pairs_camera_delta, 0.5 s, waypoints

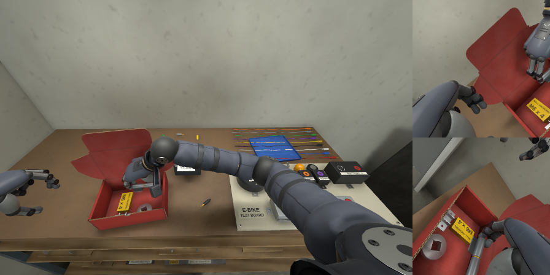R -222 165 561, -4 59 81, -100 5 -8, 70, tips 16 3 125, 23 93 125, 6 84 125, -10 43 56, -22 42 51. L -415 152 403, 1 57 82, -5 82 -57, 44, tips 15 -17 124, 23 -76 125, 6 -77 126, -10 -40 67, -22 -39 59. Base. Head -22 40. Camera 1428, 0 -77 -64

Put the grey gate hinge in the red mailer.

R: position x=-14 y=+51 z=+56 rotation rx=-0.1 ry=-2.1 rz=-1.1 grip=-15 thumb thumb_x=+1 thumb_y=+18 thumb_z=+0 index index_x=-3 index_y=-17 index_z=+0 middle middle_x=+1 middle_y=-1 middle_z=+0 ring ring_x=+0 ring_y=+0 ring_z=+0 little little_x=+0 little_y=+0 little_z=+0 | L: position x=+1 y=+0 z=+0 grip=+1 thumb thumb_x=+0 thumb_y=+0 thumb_z=+0 index index_x=+0 index_y=+0 index_z=+0 middle middle_x=+0 middle_y=+0 middle_z=+0 ring ring_x=+0 ring_y=+0 ring_z=-1 little little_x=+0 little_y=+0 little_z=+0 | base forward=+0 left=+0 turn_left=+0.0
